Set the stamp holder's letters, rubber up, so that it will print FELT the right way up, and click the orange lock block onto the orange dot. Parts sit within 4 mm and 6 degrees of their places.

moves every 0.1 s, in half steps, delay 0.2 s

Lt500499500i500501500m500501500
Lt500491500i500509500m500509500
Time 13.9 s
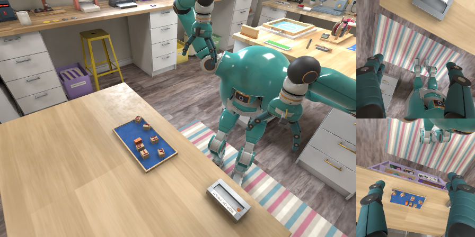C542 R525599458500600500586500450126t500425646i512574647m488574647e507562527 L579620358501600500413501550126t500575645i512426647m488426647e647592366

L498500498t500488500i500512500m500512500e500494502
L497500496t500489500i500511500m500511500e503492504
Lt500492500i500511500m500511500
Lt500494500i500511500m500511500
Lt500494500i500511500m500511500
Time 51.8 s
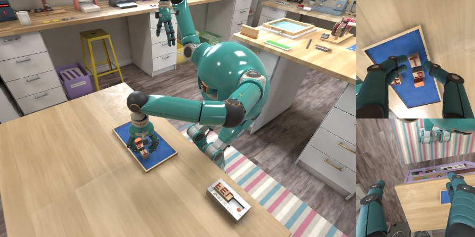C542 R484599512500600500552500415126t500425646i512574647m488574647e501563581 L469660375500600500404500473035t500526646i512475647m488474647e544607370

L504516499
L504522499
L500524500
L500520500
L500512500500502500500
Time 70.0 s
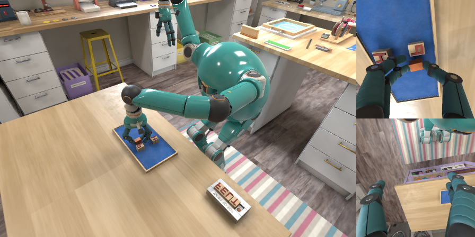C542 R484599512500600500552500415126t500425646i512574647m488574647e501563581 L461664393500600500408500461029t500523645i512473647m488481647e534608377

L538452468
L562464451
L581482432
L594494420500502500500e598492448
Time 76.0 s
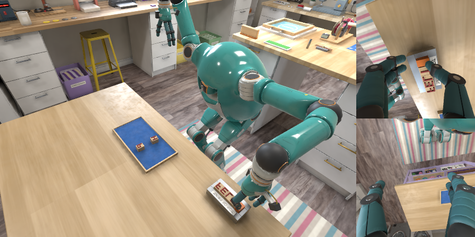C542 R484599512500600500552500415126t500425646i512574647m488574647e501563581 L559659321500600500405500468040t500529646i512472647m488473647e618602366

L504512501
L502514500
L502514502
L502514502
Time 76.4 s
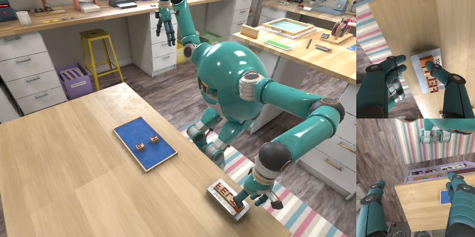C542 R484599512500600500552500415126t500425646i512574647m488574647e501563581 L560659321499600500405499468040t500529646i512472647m488473647e620602367

hold
hold
L502508502t500508500i500493500m500492500
L502502502t500513500i500490500m500489500
L500484500t500514500
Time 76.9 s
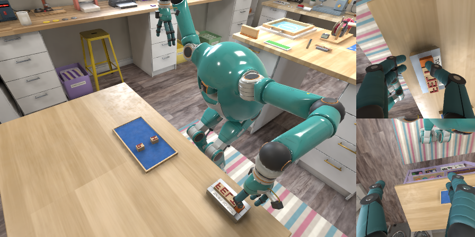C542 R484599512500600500552500415126t500425646i512574647m488574647e501563581 L560660321499600499405498467040t500529645i512472647m488472647e621602368

L498464500t500512500
L500444502t500502500
L503434506t500497500
L503428510
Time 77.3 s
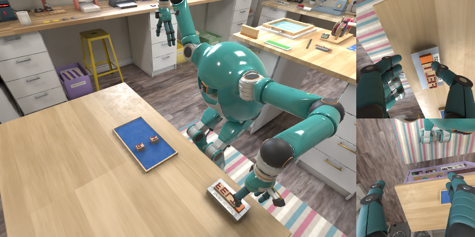C542 R484599512500600500552500415126t500425646i512574647m488574647e501563581 L560654322500600500405500468064t500543645i512463647m488463647e620602367

L502432514
L502440516
L504452516
L504470512500502500500
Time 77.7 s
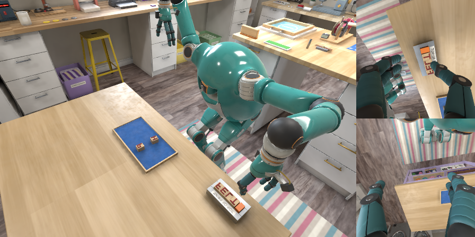C542 R484599512500600500552500415126t500425646i512574647m488574647e501563581 L561639324500600500405500468061t500540645i512463647m488462647e619601367

L501486506
hold
hold
L500500500
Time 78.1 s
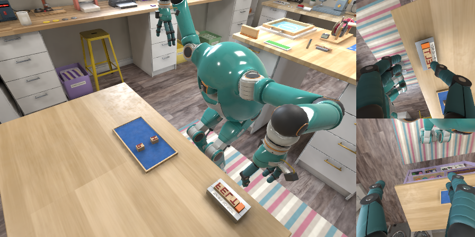C542 R484599512500600500552500415126t500425646i512574647m488574647e501563581 L561633326500600500405500468061t500540645i512463647m488462647e619601367

hold
hold
hold
hold
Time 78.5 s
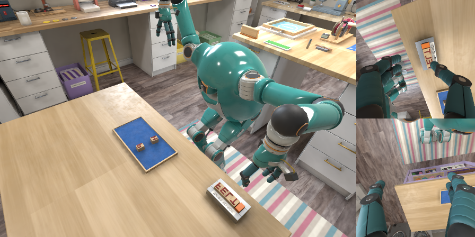C542 R484599512500600500552500415126t500425646i512574647m488574647e501563581 L561633326500600500405500468061t500540645i512463647m488462647e619601367

hold
hold
hold
hold
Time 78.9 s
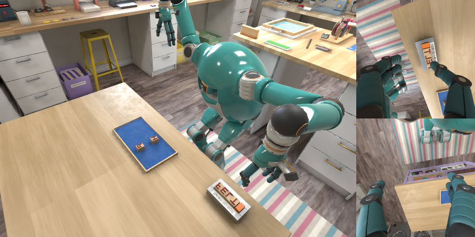C542 R484599512500600500552500415126t500425646i512574647m488574647e501563581 L561633326500600500405500468061t500540645i512463647m488462647e619601367

done
